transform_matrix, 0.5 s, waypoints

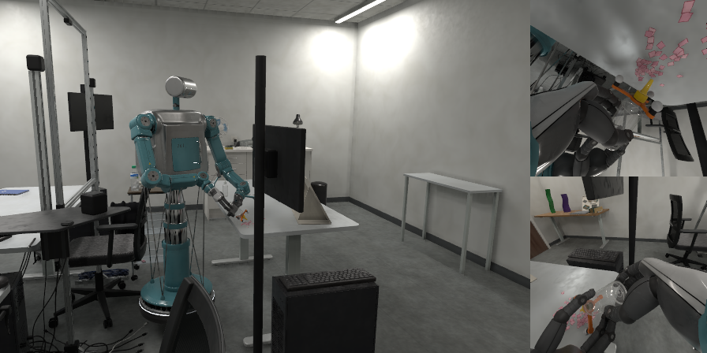R 427 46 110, 37 58 -73, 78 -61 -10, 37, tips 15 22 123, 24 76 125, 4 71 124. L 438 81 86, 69 -72 4, 42 44 79, 40, tips 14 -20 124, 24 -76 125, 6 -74 125. Base. Camera 1846 -1386 626, -62 76 -17, 77 63 1
right matrix: 0.502 0.784 0.366 0.427 0.534 -0.614 0.581 0.046 0.680 -0.096 -0.727 0.110; gripper: 0.037; thumb: 0.015 0.022 0.123; index: 0.024 0.076 0.125; middle: 0.004 0.071 0.124
left matrix: 0.589 0.420 0.690 0.438 0.533 0.440 -0.723 0.081 -0.607 0.794 0.035 0.086; gripper: 0.040; thumb: 0.014 -0.020 0.124; index: 0.024 -0.076 0.125; middle: 0.006 -0.074 0.125
base: 0.000 0.000 0.000

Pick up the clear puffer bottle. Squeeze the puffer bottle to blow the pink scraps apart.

right matrix: 0.422 0.865 0.272 0.434 0.599 -0.491 0.633 0.047 0.681 -0.104 -0.725 0.110; gripper: 0.034; thumb: 0.016 0.024 0.124; index: 0.024 0.073 0.126; middle: 0.006 0.070 0.125
left matrix: 0.498 0.356 0.791 0.440 0.616 0.497 -0.611 0.084 -0.611 0.791 0.028 0.086; gripper: 0.036; thumb: 0.016 -0.024 0.124; index: 0.024 -0.075 0.125; middle: 0.006 -0.073 0.124
